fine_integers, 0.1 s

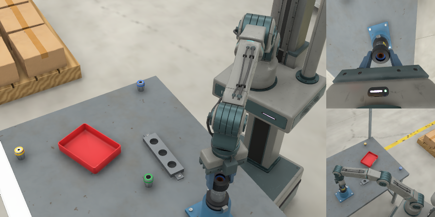R 671 243 194, 0 0 -100, -88 47 0, 50. Base. Camera 1307 594 1096, -56 -48 -67, -65 76 0
67131,24350,19396,-16107,26934,-26,4961,0,0,0

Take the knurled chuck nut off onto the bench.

67089,24285,19757,-22422,21933,-146,3948,18,1,-3
